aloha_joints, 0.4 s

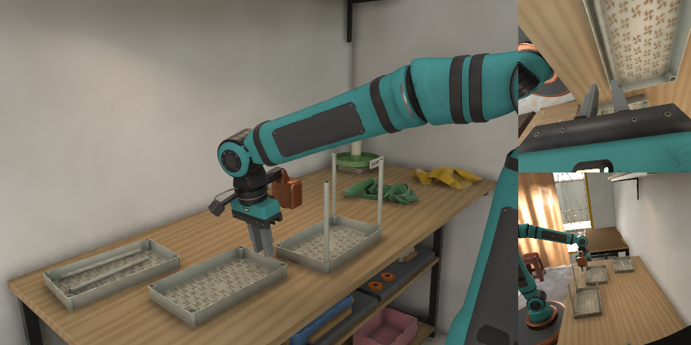R joints 5 -14 124 -10 73 104, 477 -73 101, -7 -16 -99, 96 -27 -2, 24. Base. Camera -16 685 518, 53 -81 -26, -84 -54 -4
[0.086, -0.244, 2.165, -0.171, 1.276, 1.812, 0.21, 0.000, 0.000, 0.000]

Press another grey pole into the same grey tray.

[0.190, -0.235, 2.147, 0.168, 1.238, 1.580, 0.21, 0.000, 0.000, 0.000]
